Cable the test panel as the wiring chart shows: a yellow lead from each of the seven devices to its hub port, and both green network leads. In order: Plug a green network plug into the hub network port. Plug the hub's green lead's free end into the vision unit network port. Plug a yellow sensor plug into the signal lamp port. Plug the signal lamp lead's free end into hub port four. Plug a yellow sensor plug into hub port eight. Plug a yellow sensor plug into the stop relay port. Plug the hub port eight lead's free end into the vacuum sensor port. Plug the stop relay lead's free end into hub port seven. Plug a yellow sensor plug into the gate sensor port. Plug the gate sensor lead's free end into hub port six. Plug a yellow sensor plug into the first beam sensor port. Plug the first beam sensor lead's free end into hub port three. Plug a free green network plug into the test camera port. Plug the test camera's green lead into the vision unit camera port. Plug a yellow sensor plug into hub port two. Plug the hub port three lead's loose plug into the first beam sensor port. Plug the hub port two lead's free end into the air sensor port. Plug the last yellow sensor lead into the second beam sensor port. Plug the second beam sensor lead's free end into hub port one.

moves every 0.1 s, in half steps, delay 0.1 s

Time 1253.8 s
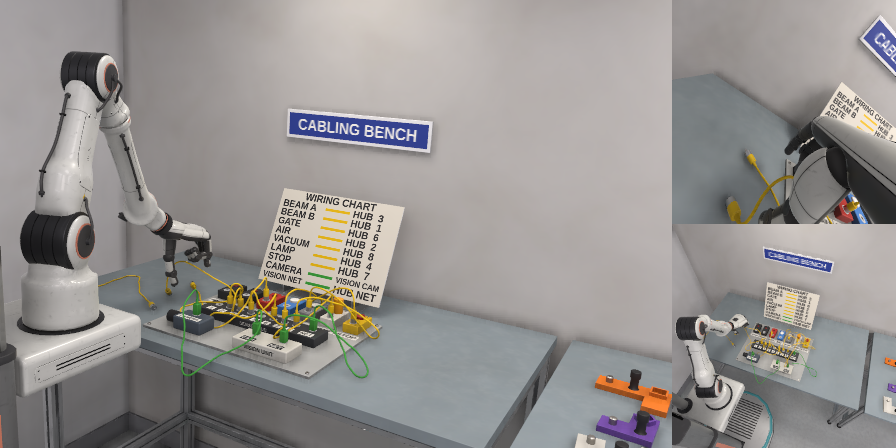C513 R404651712515597519559476577071t522503677i521630678m509562605r486557594l470556584e368512612

R511508481
R511510481
R509510481
R509506483
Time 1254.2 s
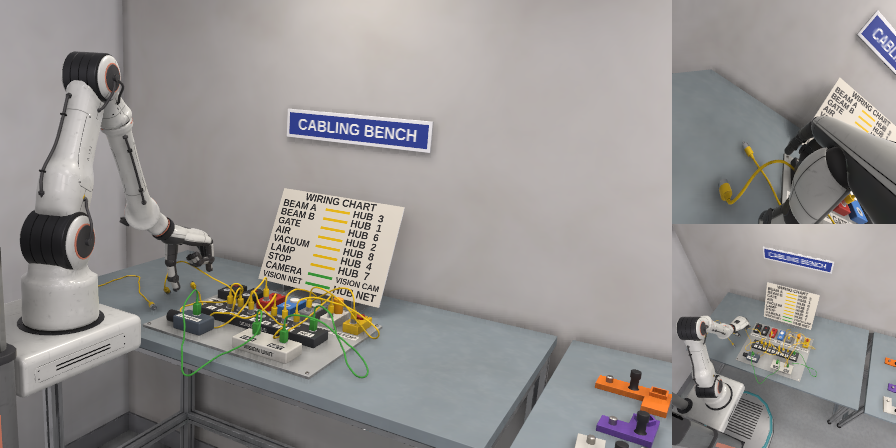C513 R406653709515597519559476577071t521503677i521630678m509562605r486557594l470556584e369512612

R508504485
R508504487
R506504487
R506504487
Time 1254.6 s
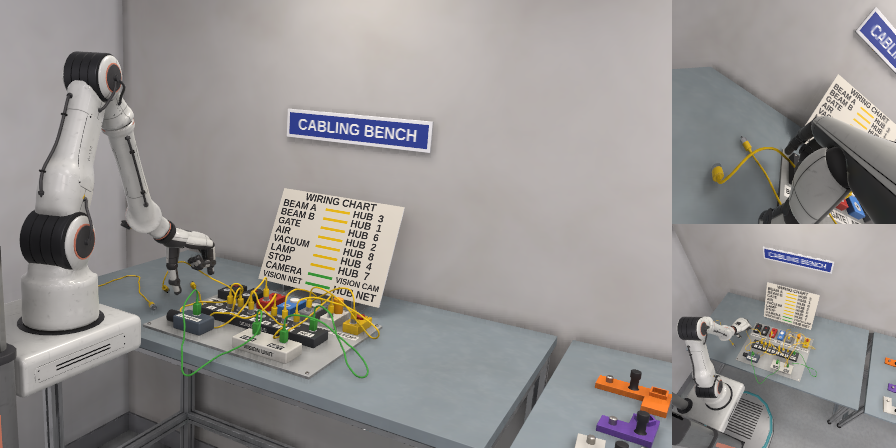C513 R407654706515597519559476577071t521503677i521630678m509562605r486557594l470556584e370512611

R506502489
R508502489
R508502487
R506504487
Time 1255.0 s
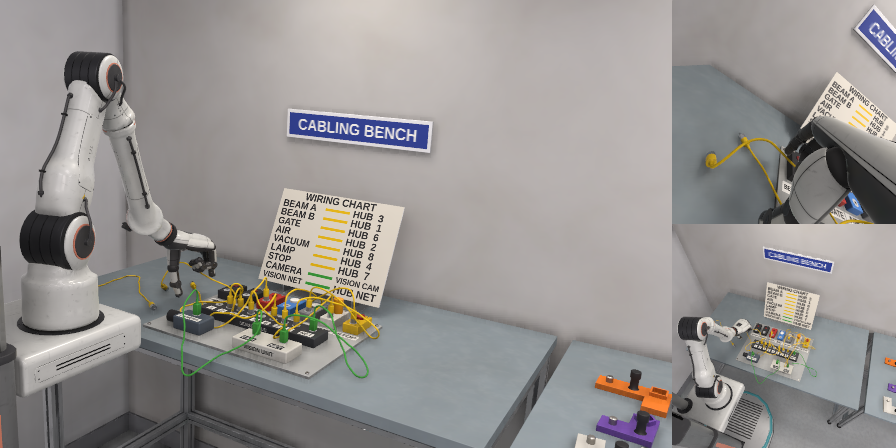C513 R409655704515597519559476577071t521503677i521630678m509562605r486557594l470556584e371512611

R506504489
R506502489
R506502487
R506502489
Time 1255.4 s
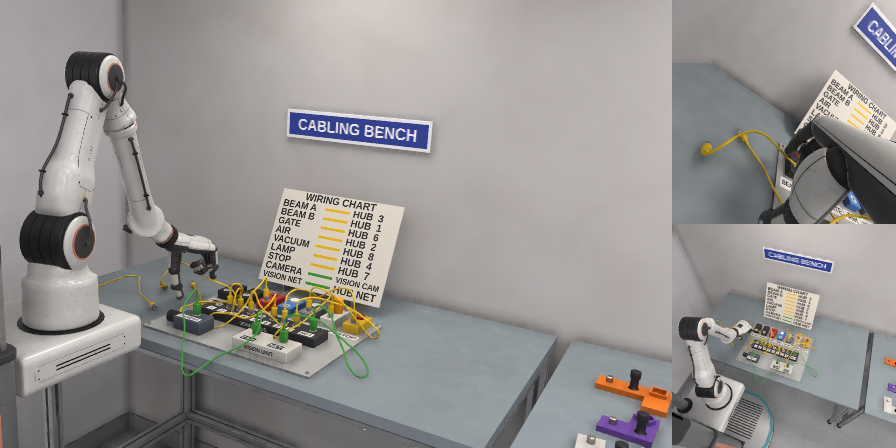C513 R410656702515597519559476577071t521503677i521630678m509562605r486557594l470556584e371512611

R505502491
hold
hold
hold
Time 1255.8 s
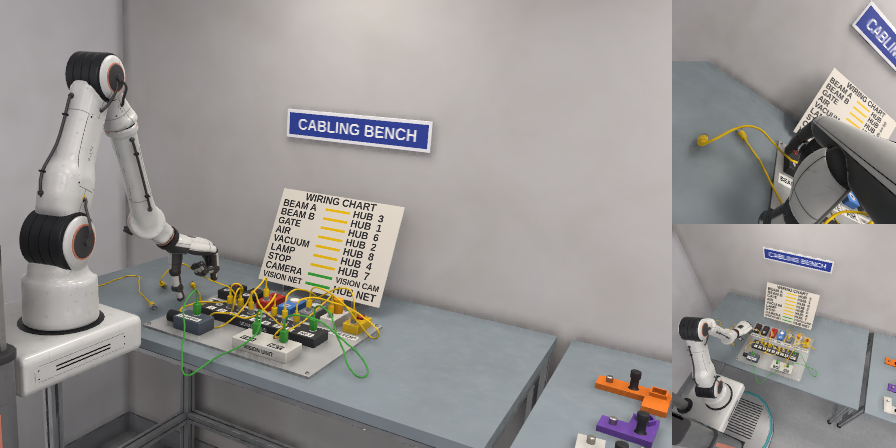C513 R411657700515597519559476577071t521503677i521630678m509562605r486557594l470556584e372512610

R500500498
hold
hold
hold
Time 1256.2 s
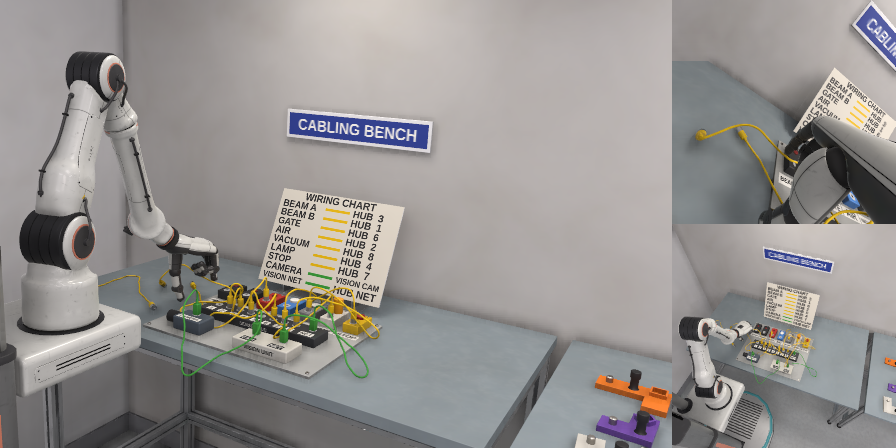C513 R411657700515597519559476577071t521503677i521630678m509562605r486557594l470556584e372512611

hold
hold
hold
hold
hold
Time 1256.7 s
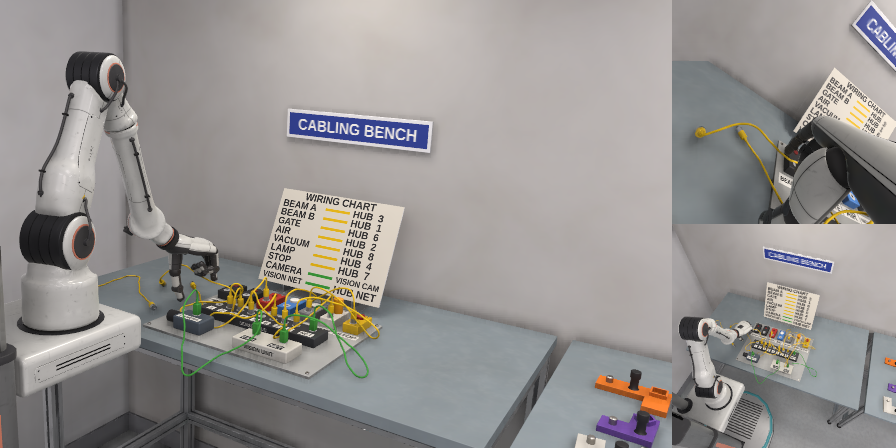C513 R411657700515597519559476577071t521503677i521630678m509562605r486557594l470556584e372512611

hold
hold
hold
hold
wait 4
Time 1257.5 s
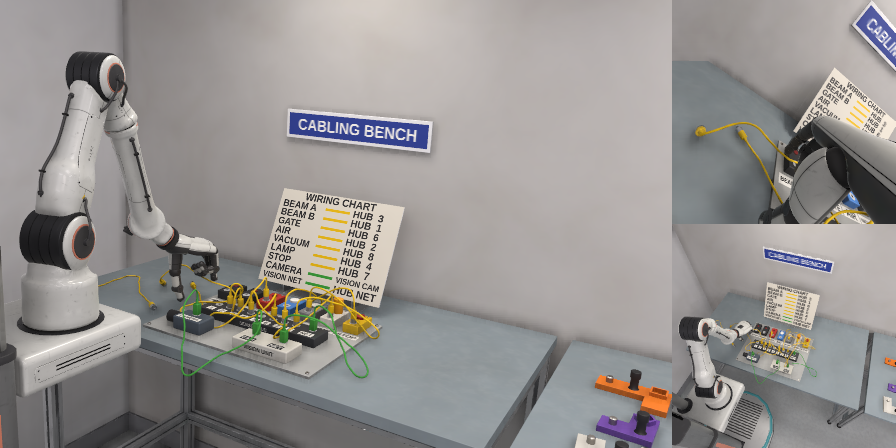C513 R411657700515597519559476577071t521503677i521630678m509562605r486557594l470556584e372512611

hold
hold
hold
hold
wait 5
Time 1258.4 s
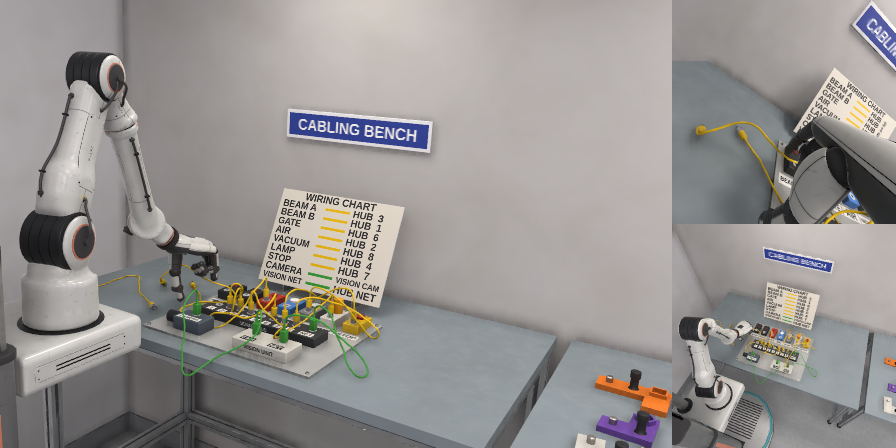C513 R411657700515597519559476577071t521503677i521630678m509562605r486557594l470556584e372512611

hold
R500490498t500504500i500496500
R500482498t500509500i500490500
R500472498t500512500i500487500
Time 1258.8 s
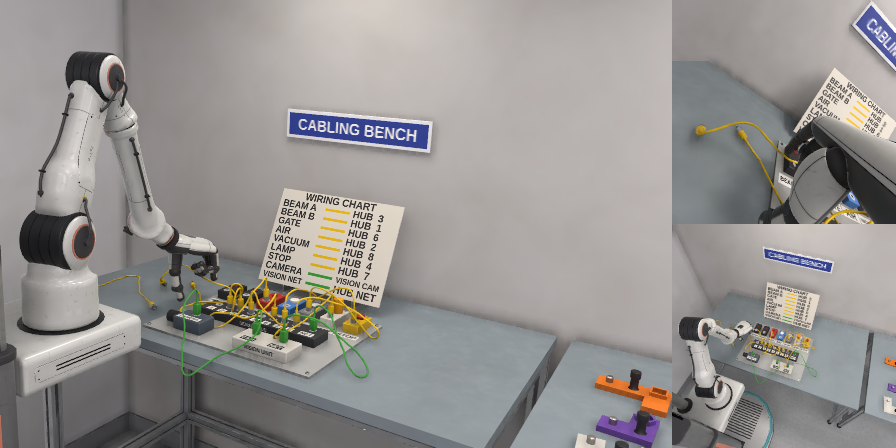C513 R411656700515597519559476577070t522504677i521629678m509562605r486557594l470556584e372512610

R498466500500502500500t500512500i500487499
R496464501500504500500t500510498i500488490
R491466505500506500500t500509492i501488483
R488474510500508500500t500510484i502489481
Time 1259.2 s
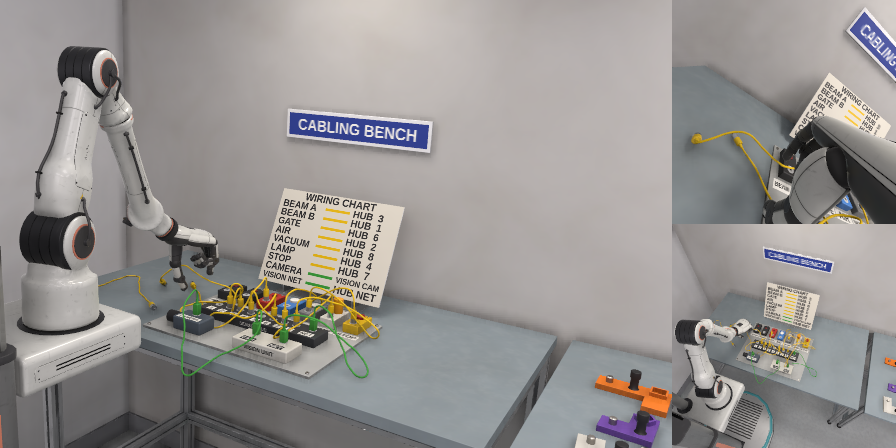C513 R410650700515597519561476576046t522519676i521611675m509562605r486557594l470556584e370510604

R486484514498510500500i502490489
R484492516498512500500t500503491i502490496
R482496515498514498500t502506492i501494499
R477498517498516500500t503512494i501495500
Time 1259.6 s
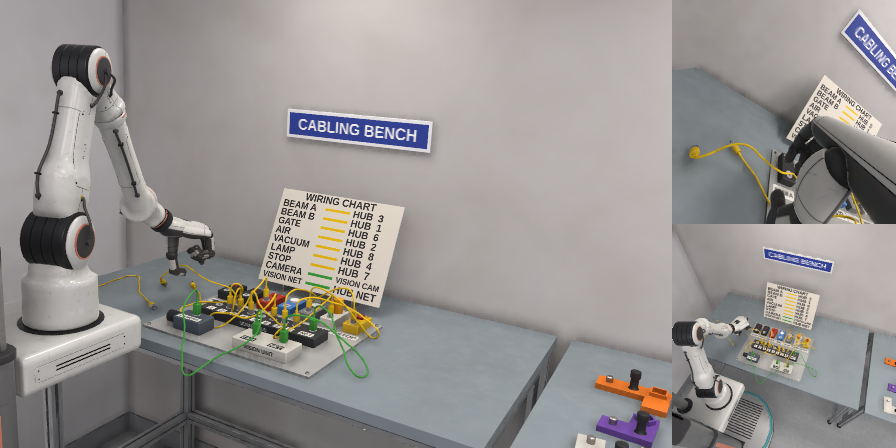C513 R407646703516597518566476571029t522529660i524596657m509562605r486557594l470556584e367509603

R475498519498516500500t502511496i500497500
R475496521498518500500t501508499
R472496522498520500500t500498500
R470496526498520500500t500499499i501497499m500500498r500500498l500500499
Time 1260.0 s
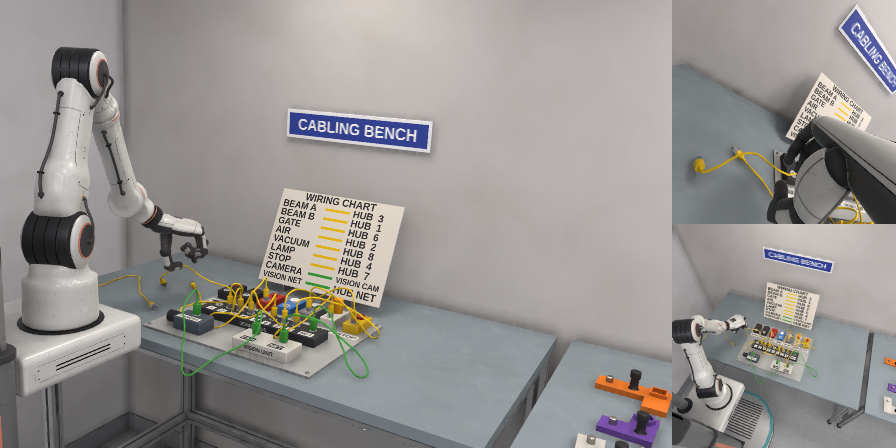C513 R402645708519597514575476562014t524541655i524591657m509562605r486557594l470556584e364511608

R470496526496522499500t500499500i500499500m499500500r500500499l500499500
R468496528496524499500i500499500l500500501
R465494531498526498500t500503499i500498499m500500499r500500499l501500499
R463494533498528498500t500503500i500501500m500501501r500500501l501500500
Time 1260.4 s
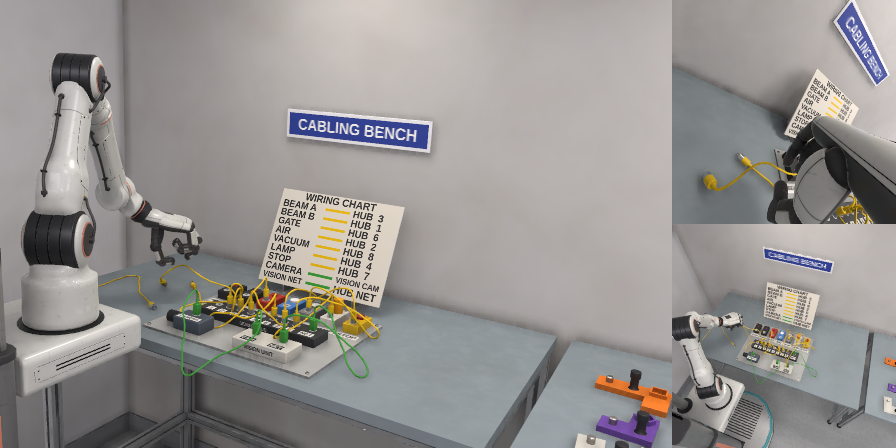C513 R396645713521597509584477549014t524540654i525590657m508561605r486557593l469555584e360514616

R461494535496528499500i500501500
R458496538496530499500l500500501
R456496540496532499500
R458498536496530499500
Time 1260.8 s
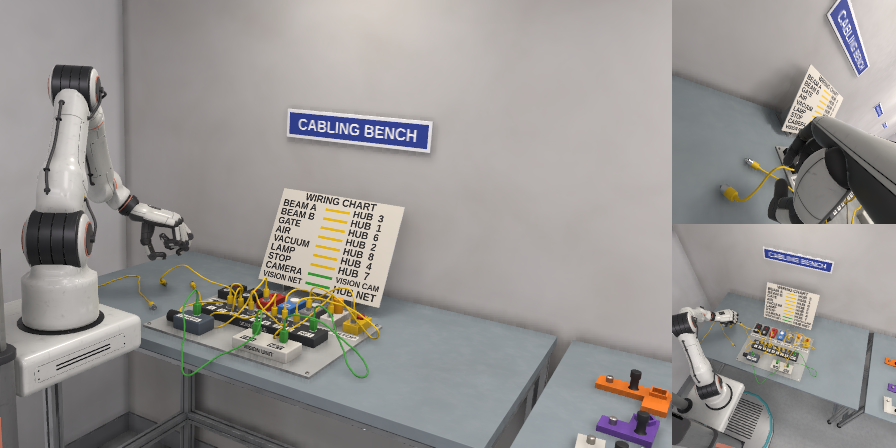C513 R387644721523597503593477529013t524543654i525591656m509562605r486557594l470555584e354521627

R463502533498526500500
R470514526498522500500
R481526517498516500500
R491538507500510500500
